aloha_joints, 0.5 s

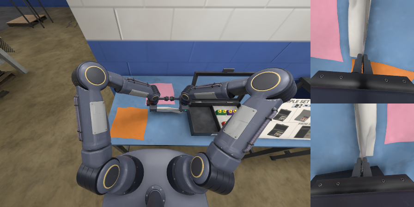R joints 16 39 23 110 -60 41 -40, 467 -191 81, 15 0 -99, 99 -1 15, 3. L joints -13 52 18 100 -55 45 -22, 469 12 82, 15 0 -99, -99 1 -15, 3. Torso joints 590. Base. Head 0 54. Camera 46 -1 744, 58 0 -81, 0 -100 0
[-0.223, 0.901, 0.312, 1.745, -0.964, 0.787, -0.391, 0.03, 0.277, 0.687, 0.407, 1.923, -1.047, 0.718, -0.697, 0.03, 0.590, 0.000, 0.000, 0.000, 0.000, 0.949]

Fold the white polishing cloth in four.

[-0.331, 0.887, 0.196, 1.891, -1.138, 0.631, -0.140, 0.00, 0.216, 0.656, 0.290, 2.077, -1.285, 0.537, -0.437, 0.00, 0.590, 0.000, 0.000, 0.000, -0.002, 0.948]
